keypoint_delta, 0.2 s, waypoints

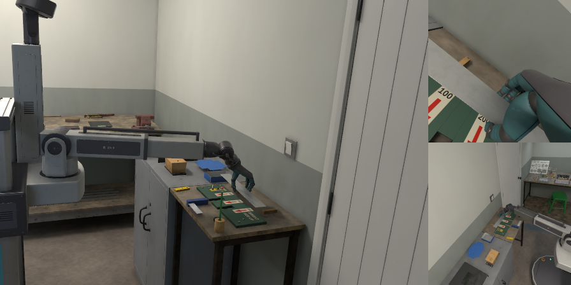R 174 665 1788, -3 100 4, 92 1 40, 44, tips 15 17 122, 21 78 123, 4 74 123, -13 76 120, -28 72 108. Base. Camera 739, 2 24 97, 100 -7 0

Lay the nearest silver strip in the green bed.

R425500467512500505485501494t500506499i500498499m500497499r500499500l500500500 B500500500
